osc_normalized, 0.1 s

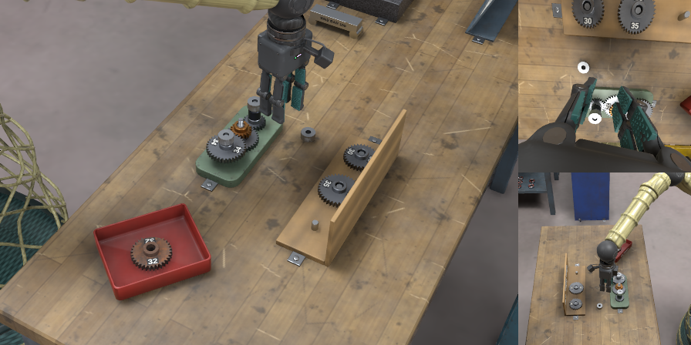R 801 168 114, 0 -1 -100, -23 -97 1, 38. Base. Camera 1271 -795 1042, -33 61 -72, 87 49 2

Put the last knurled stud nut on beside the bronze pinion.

[0.060, 0.076, -0.021, -0.003, 0.004, 0.305, 0.31, 0.000, 0.000, 0.000]
